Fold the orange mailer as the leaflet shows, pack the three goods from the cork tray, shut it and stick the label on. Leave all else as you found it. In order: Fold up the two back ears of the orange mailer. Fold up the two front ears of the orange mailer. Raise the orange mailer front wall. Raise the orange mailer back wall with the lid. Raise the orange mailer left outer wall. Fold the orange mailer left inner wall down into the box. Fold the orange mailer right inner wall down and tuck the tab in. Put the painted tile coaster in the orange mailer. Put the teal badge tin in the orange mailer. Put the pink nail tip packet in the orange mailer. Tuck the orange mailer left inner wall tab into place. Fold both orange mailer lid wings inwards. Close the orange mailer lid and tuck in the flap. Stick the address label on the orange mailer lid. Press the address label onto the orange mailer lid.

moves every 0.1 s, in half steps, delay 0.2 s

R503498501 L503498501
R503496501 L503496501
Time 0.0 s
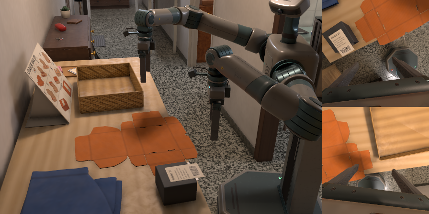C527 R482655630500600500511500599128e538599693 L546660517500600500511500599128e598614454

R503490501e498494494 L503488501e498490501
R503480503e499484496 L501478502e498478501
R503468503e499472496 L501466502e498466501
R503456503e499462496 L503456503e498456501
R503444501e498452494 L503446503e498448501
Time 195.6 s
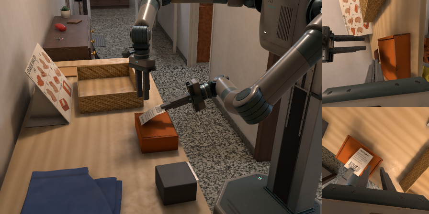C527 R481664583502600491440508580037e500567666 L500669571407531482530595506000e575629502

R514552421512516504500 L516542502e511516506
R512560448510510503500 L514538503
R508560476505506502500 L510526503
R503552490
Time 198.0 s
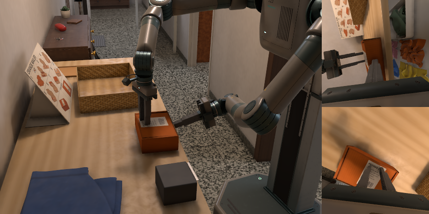C527 R484682568499600500449499586034e500577643 L512689574407531482531595506000e583640506

R577502517
R575502516
R570500515499500498500
R563496514
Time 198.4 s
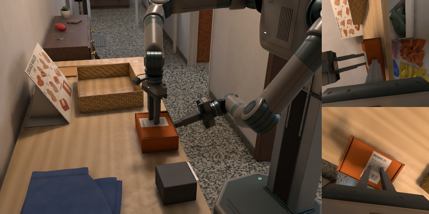C527 R495682570500600500449500586034e500576646 L512689573407531482531595506000e583640506

R547478510
R523454510e497470510 L504496500
R500434528e495456532 L520492503
R484424553502500499505e495444558 L537486501500500500510e506500500
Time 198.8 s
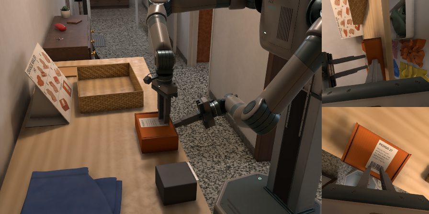C527 R503680572500600499449500586034e500574648 L512689573407531482531595506000e583640506

R475418579e497444585 L546470480500500496509e507490463
R471414591500500500510e500442599 L543452451503502490525e507472431
R470412593e506442603 L534434422503500486500e510450404
R471414591500500500522 L527428410504500483531e514436394
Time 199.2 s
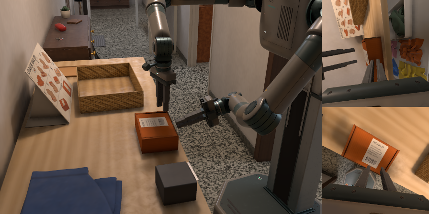C527 R500667582500600500449500586049e499564660 L518685571407533482533594506010e584639502

R475424579 L525426404504500483500e517428395
R480438564 L522428408505500485529e520426398
R490460540 L520438419504500488500
L516450436503500490500
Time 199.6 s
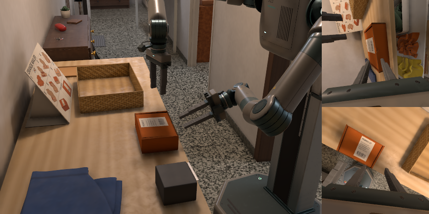C527 R496654596499600499449501586071e502556676 L521674556411542483542591508069e587628485

R500492506 L510468460
hold
hold
hold
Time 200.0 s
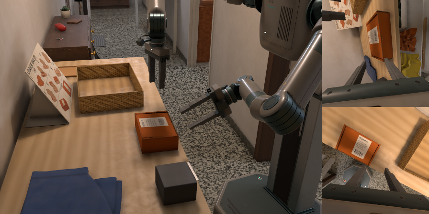C527 R495652598500600499449500586071e502555678 L523667548413547484546588509070e589621476

L502498499
hold
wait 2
R503498497
hold
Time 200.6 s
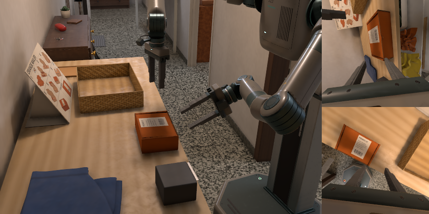C527 R495652598500600500449500586071e502555678 L523667548413546484546589509070e589621476

L503498501499500498500
hold
hold
hold
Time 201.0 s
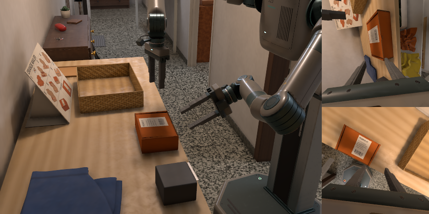C527 R495652598500600500449500586071e502555678 L523667548413547484546588509070e589621476

hold
hold
hold
hold
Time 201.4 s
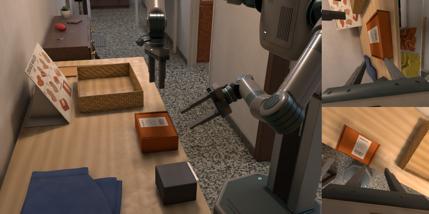C527 R495652598500600500449500586071e502555678 L523667548413547484546588509070e589621476

hold
hold
hold
hold
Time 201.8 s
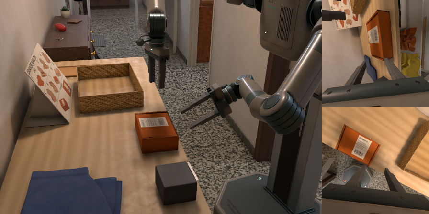C527 R495652598500600500449500586071e502555678 L523667548413547484546588509070e589621476

done
